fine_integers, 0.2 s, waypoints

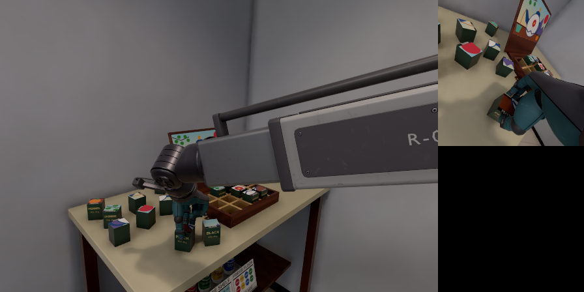R 605 273 43, -1 0 -100, 81 -59 -1, 37, tips 15 17 122, 24 69 123, 6 69 123, -8 28 69, -16 30 59. Base. Camera 58 418 390, 90 -38 -22, -38 -93 4
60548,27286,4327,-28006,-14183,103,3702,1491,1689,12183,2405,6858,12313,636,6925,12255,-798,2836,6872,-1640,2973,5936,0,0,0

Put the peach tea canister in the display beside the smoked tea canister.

60616,27305,5974,-28003,-14183,102,2243,1690,2939,11982,2305,6155,12212,636,6325,12154,-798,2786,6470,-1624,3034,5884,-9,2,0
